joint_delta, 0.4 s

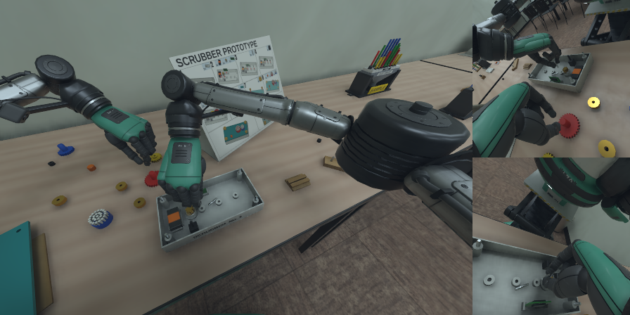R joints 108 2 -87 72 127 -104 -103, 421 84 59, -7 0 -100, -100 0 7, 0, tips 16 40 124, 16 58 125, 6 43 71, -10 41 62, -21 40 56. L joints 101 62 -76 89 128 -90 -76, 518 241 74, -8 -7 -99, 26 96 -9, 1, tips 15 -35 124, 16 -59 125, 6 -43 74, -10 -40 66, -21 -39 59. Torso joints 92. Base. Head 0 26. Camera 243 0 372, 69 0 -72, 0 -100 0

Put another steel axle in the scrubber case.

R482498492494483508487501t501504499i500497499m500500500r500500500l500500500 L500500500500500500500499t500500500i500500500m500500499r500500500l500500500 B500500500
